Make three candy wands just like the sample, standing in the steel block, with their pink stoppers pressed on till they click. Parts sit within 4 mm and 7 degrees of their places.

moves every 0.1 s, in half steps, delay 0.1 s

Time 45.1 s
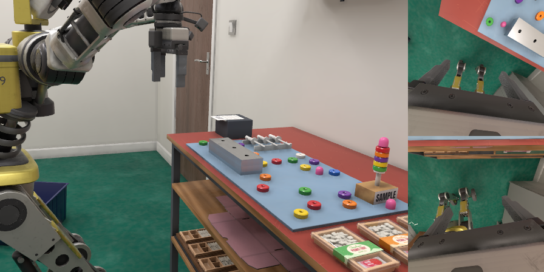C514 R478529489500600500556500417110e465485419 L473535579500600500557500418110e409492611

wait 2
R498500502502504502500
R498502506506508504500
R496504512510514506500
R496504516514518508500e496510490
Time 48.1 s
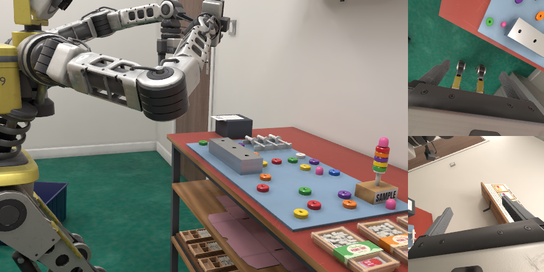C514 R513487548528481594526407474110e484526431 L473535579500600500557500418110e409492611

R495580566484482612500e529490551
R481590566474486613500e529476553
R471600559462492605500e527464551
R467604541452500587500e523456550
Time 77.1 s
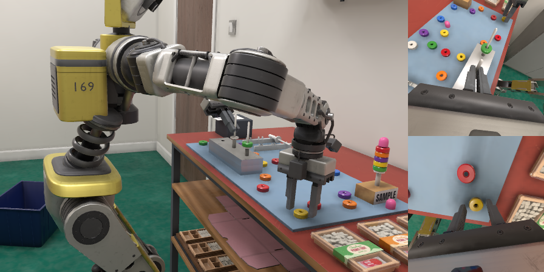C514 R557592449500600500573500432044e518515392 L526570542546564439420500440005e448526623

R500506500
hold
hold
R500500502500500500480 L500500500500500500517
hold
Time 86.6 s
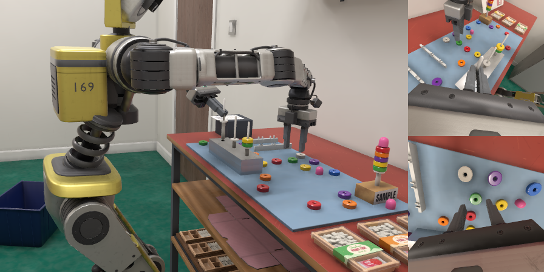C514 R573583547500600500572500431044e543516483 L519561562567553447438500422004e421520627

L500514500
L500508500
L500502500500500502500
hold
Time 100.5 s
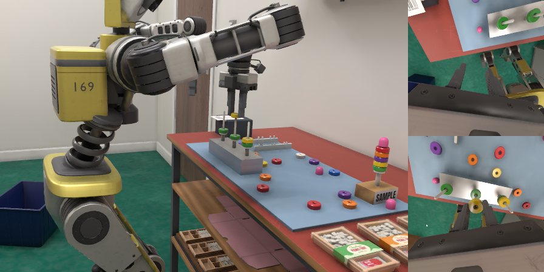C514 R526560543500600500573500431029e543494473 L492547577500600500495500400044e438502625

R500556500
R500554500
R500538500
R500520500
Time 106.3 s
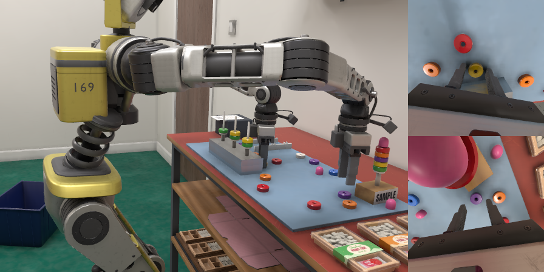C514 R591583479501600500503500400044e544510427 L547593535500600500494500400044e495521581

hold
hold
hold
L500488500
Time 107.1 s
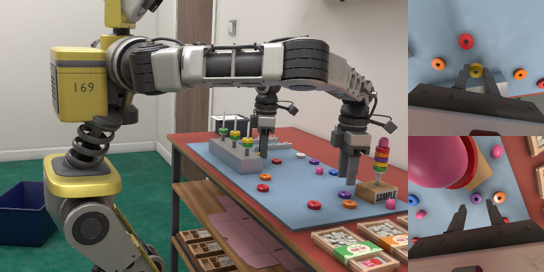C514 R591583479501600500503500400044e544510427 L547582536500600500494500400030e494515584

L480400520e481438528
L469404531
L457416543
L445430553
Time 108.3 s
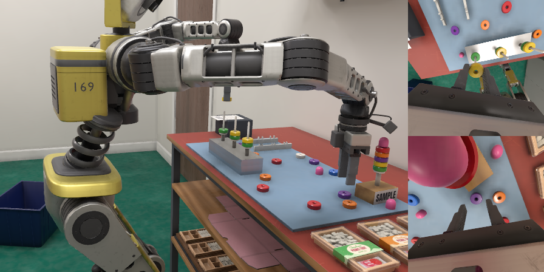C514 R591583479501600500503500400044e544510427 L519549563500600500494500400030e467498612

hold
hold
R500522500 L496520500
R500544498500502502500 L492540498
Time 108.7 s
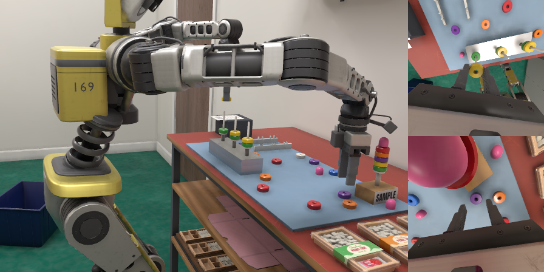C514 R591585479501600500503500400044e544511427 L519550563500600500494500400030e467498612

R500544498 L494540500
R500532500 L498526500
R500520502 L500520500
R500514500 L500520500
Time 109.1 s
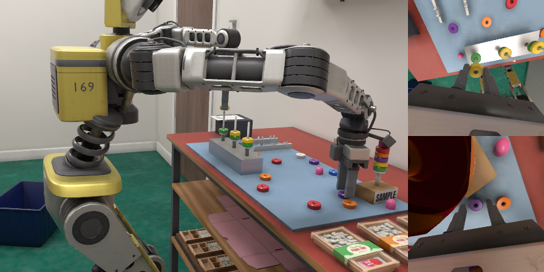C514 R591592479499600500502500400044e545514428 L518557562500600500494500400030e467502613

R502506500 L500534500
L500548500
L500556500
L500554500e502518502
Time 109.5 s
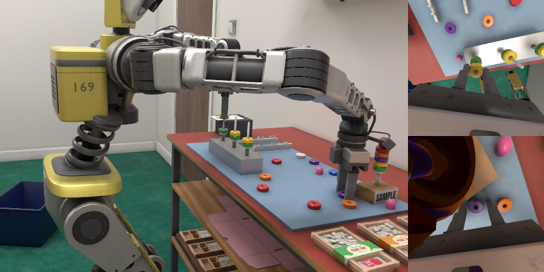C514 R591593479500600500502500400044e545515428 L518566562500600500494500400030e468506614

L500538500
L502520500
L500508500
L500502500
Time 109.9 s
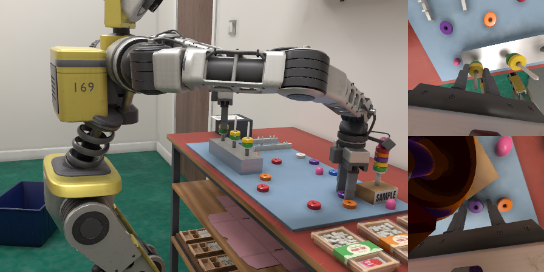C514 R591593479500600500502500400044e545515428 L518572562500600500494500400030e468508614

hold
hold
R500500500500500500480 L500500500500500500514
hold
hold
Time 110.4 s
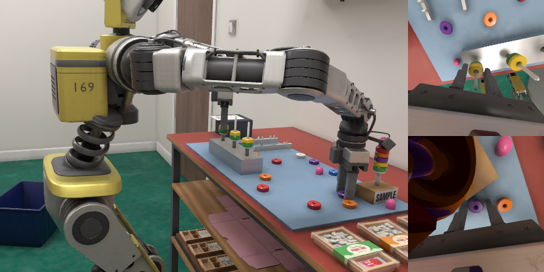C514 R591593479500600500502500400031e545515428 L518572562500600500494500400044e468508614

hold
R496490502500498500500 L500490500
R490472506500496500500 L500474500500498500500
R478456518500490500504 L500454500500496500500
R457450535500480500500e498472498 L500438502500494500500
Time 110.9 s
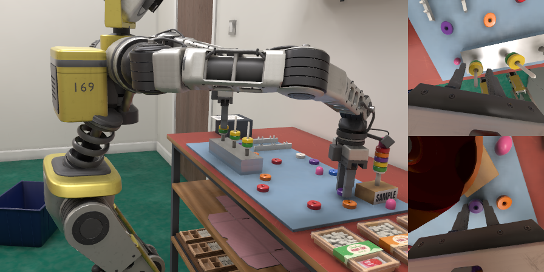C514 R589589480500600500504500400031e545513427 L518568562500600500495500400044e468506614

R441448547500474500500e498466502 L504426504500492500500
R433448553498474502500 L506420508500490500500
R431448555500472502500 L512438518500490500500
R429450557500472500500 L525472536500490500500
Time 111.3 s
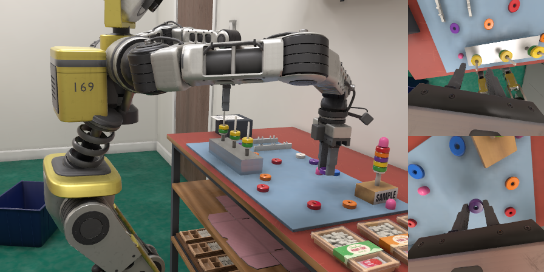C514 R577578490500600499523499403031e544506428 L519552564500600500501500400044e466499613

R429450557500472500500 L531512543500492500500
R429450557500472502500 L531544543500492500500
R429452555500472502500e503468534 L529564539500490500500
R429452555500472502500 L529568539500490500500
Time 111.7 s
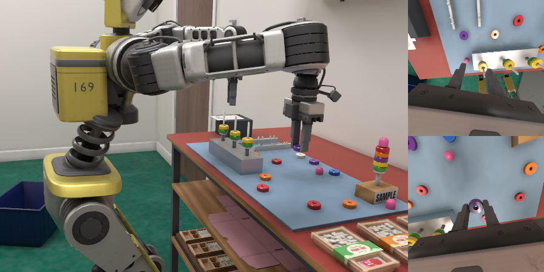C514 R561567502500600500543500410031e545500434 L525556573500600500508500400044e466504614

R429450557500472502500 L529568539500490500500e504526502
R429450557500472500500 L529568537500492500500
R431452555500474500500 L525568534500492498500
R435456553500474502500 L523568530500490498500
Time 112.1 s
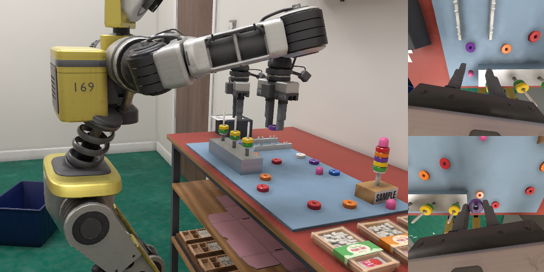C514 R546556514500600499561499421031e545494444 L532571581499600499515499401044e468510614

R443462545500478502500 L516558524
R457470535500484500500 L510546514502494500500
R472480521500490500500e494482522 L504530506
hold
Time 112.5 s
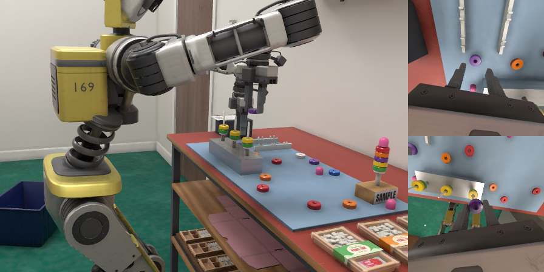C514 R535549523500600499572499431031e544490453 L535583585500600500520500402044e470516613

hold
hold
hold
R498520498502498500500 L502520500
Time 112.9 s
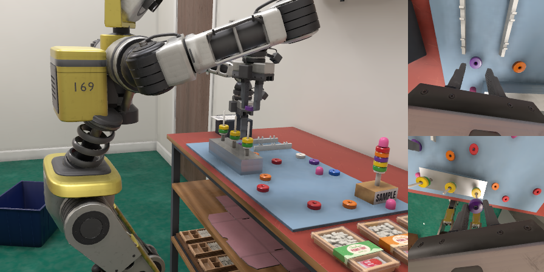C514 R534548524500600499573500431031e544490453 L535584585500600500520500402044e469516613

R498540494 L502540500
R498540494 L502542500
R500526498 L500532500
R498520500 L500522500e502504498
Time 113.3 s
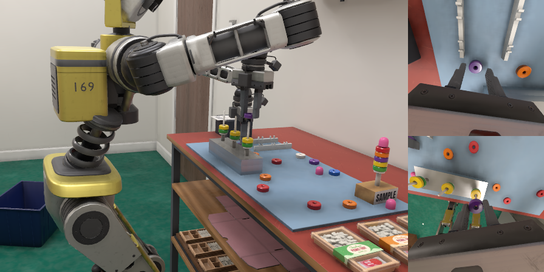C514 R534556523500600500573500432031e545493452 L535591585500600500520500402044e470520613

R500520500 L500514500
R500528500
R500538500 L498502500
R500542500
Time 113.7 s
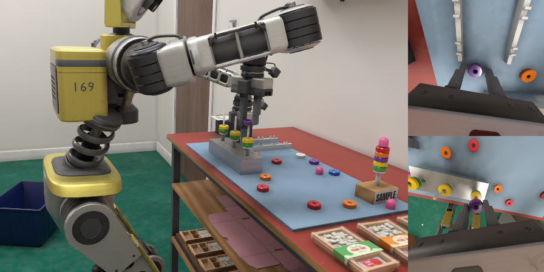C514 R534561523500600500573500432031e546496453 L535593585500600500520500402044e471520612

R500540500e504514504
R500530500e502508506
R500518500
R500508500
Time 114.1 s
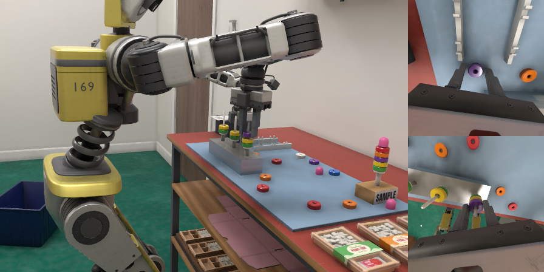C514 R534568523500600500573500432031e547499454 L535593585500600500520500402044e471520612

hold
R500500500
hold
R500500500500502500513 L502500500498500500480
hold
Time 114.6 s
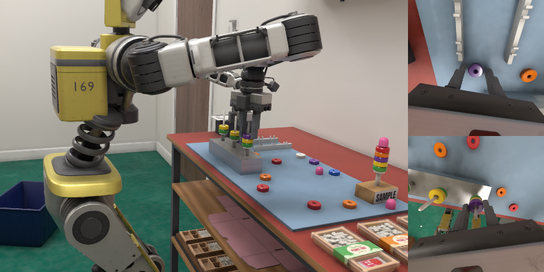C514 R534569523500600500573500432033e547499454 L535593585500600500520500402044e471520612

R500500500500500500500 L500500500
hold
R500496500 L500498500
R500478500 L500488498
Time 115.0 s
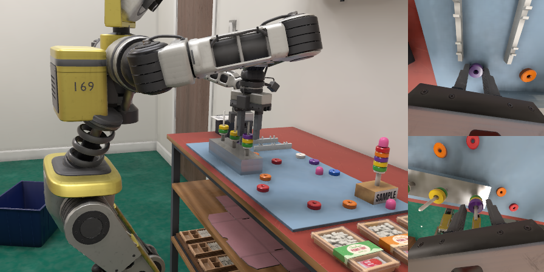C514 R534569523500600500573500431044e547499454 L535593585500600499520499402029e471520612

R500454500 L500474496
R504428498 L498462486502502500500
R508410494 L494456476500506500500
R518404482e483458474 L493452466500508500500
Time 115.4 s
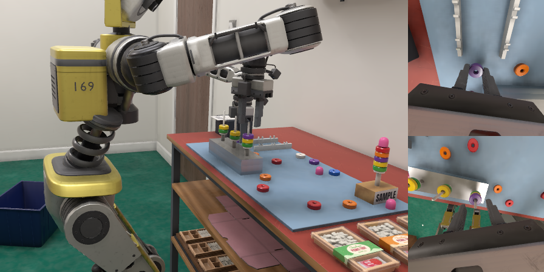C514 R535554522500600500573500431044e545493451 L534586582500600499518499402029e470516613

R527416469e483462464 L493454462500508500500
R545460451e493494448 L493454460500508500500
R561510437e501522436 L493454460500506500500
R567544429e501536434 L493456458500506500500
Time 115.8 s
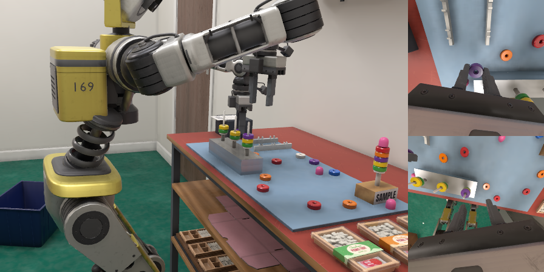C514 R544545512500600500573501431044e543491440 L533576574501600500513499401029e471512612

R563554431e497536438 L493456458500508502500
R563554433 L491456460500508500500
R563554431 L491456458500508500500
R563554431 L493456458500508500500
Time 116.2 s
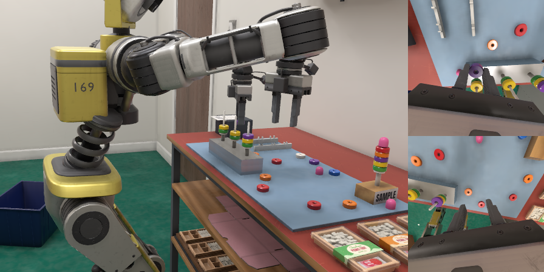C514 R558557497499600500573501432044e542499427 L531566565501600500507500400029e474507609

R563556431 L493456458500508502500e512470484
R563554433 L493456458498506500500
R563554433 L491456458500506500500
R563554433e489520474 L491458456500508500500
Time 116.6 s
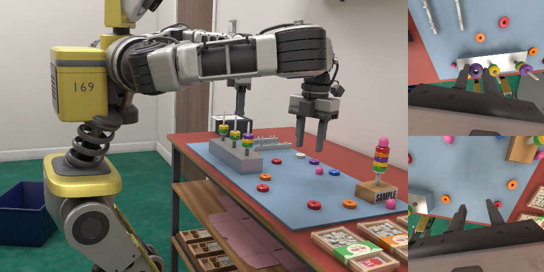C514 R571568483499600500573501431044e540506418 L529557556500600500502500400029e477501605

R563554433 L493460456500508500500
R561550435 L491462456500508500500
R555548439 L491468458500506500500
R545538451 L493484464500504502500
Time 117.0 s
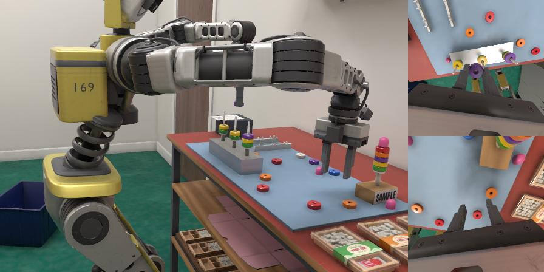C514 R584580468499600500573501431044e539511415 L528549546501600500496500400029e480497601

R531526465498502498500 L495496474500504502500
R518514484 L498500486
hold
R500500500500500500500
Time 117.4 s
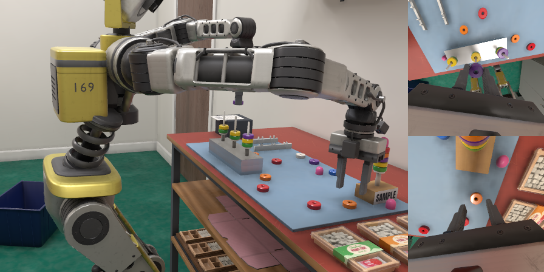C514 R589584464500600499572500431044e539513415 L527548543500600500494500400029e481497598

hold
R500502500 L500504500
R502520502 L496524500
R502538502502498500500 L494542500500500498500
R500540500 L496540502
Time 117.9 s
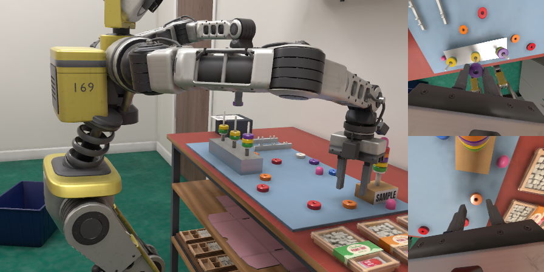C514 R589586464500600500572500431044e539514415 L526551543500600500494500400029e481499599

R500530500 L498528500
R500522502e504500506 L500520500e500504502
R500514500 L500520500e500504502
R500506500 L500528500e502512502
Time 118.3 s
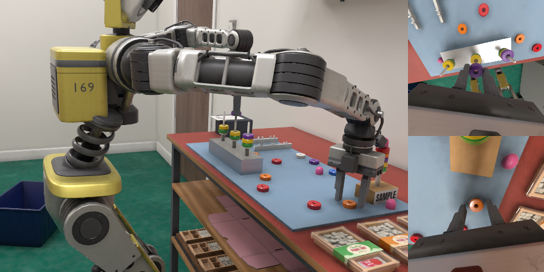C514 R589593464500600500573500432044e540515416 L526557543501600500495500400029e482501600

L500538498e504516500
L500542498
L500540500
L500530500
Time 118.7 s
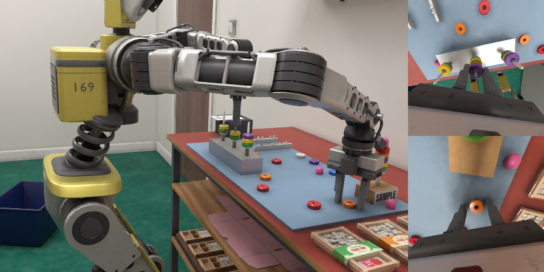C514 R589593464500600500573500432044e540515416 L526566543501600500494500400029e482505600

L500518500
L500508500
L500502500
hold
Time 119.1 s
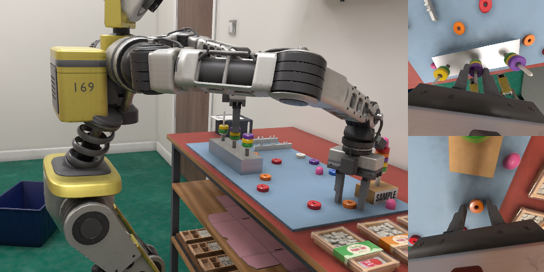C514 R589593464500600500573500432044e540515416 L526569543501600500494500400029e483506600

hold
R500500500500500500480 L500500500500500500515
hold
hold
hold
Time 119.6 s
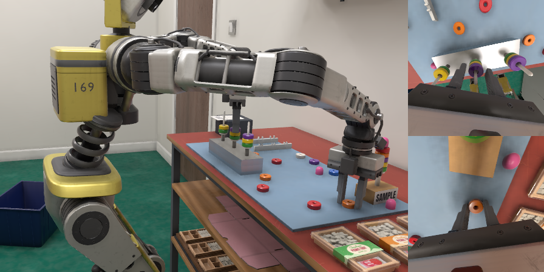C514 R589593464500600500573500432031e540515416 L526569543501600500494500400044e483506600

R498490502 L500492500
R492470508500500500504 L500478500
R477454526 L500460502500500502500
R457448549 L500446502500500506500
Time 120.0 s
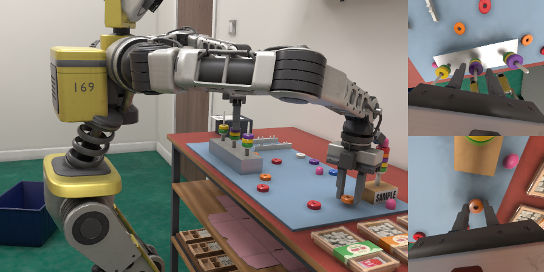C514 R586587467500600500573500431031e539513415 L526564543500600500494500400044e482504600

R443448563 L506438506500500508500
R435450571 L512438512500500508500
R433450573e511470526 L524458520500500508500
R433450573 L535496529500500510500
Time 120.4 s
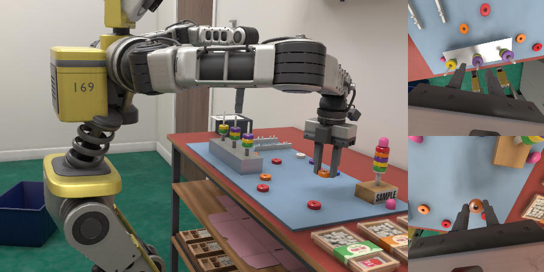C514 R573576481500600500573500432031e540508418 L529552545494600500494499400044e483500598

R433450573 L541528533500500510500
R433452575 L539546531500500508500e518524486
R431452575 L537552529502500506500e516524486
R433452575 L533554527502502506500e520528482
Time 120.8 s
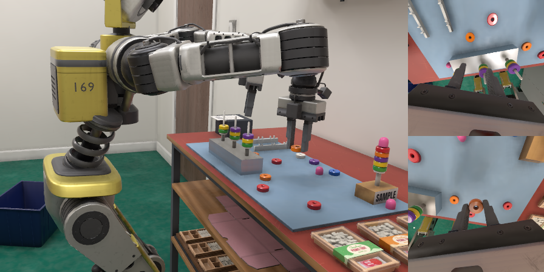C514 R557564499500600500573500431031e543502427 L538562553487599500494500400044e486504595

R433452575 L530558523500500508500e520532480
R433452575 L526562519500500508500
R433452571 L520562518500500508500
R437454569 L512562512500500506500
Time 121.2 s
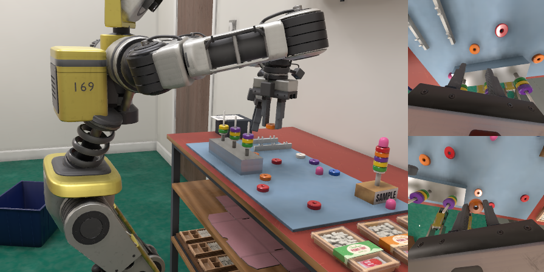C514 R544555513500600500573500431031e545496441 L543574557481598500494499400044e490512590

R445462559e495468564 L506554506502500506500
R459470545 L504542504
R475480529 L502526502500500502500
hold
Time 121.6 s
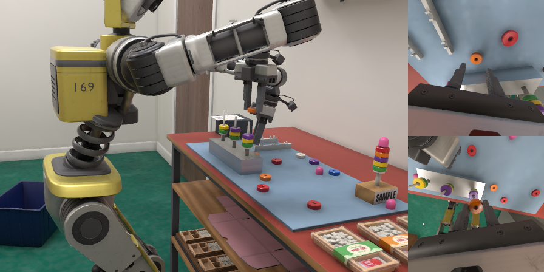C514 R535548523500600500573500431031e544490452 L544583558477597501494499400044e492518588

R498500502
hold
R500500500
R498512498 L502512500
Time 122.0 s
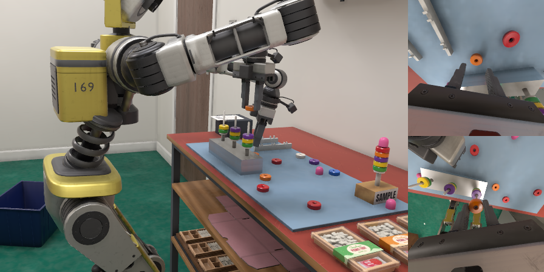C514 R535548524500600500573501432031e544490452 L544583558477597501494499400044e492518588

R496530494 L502532500502500500500
R496540492 L502542500
R498532496 L500536500
R498522500 L500524500
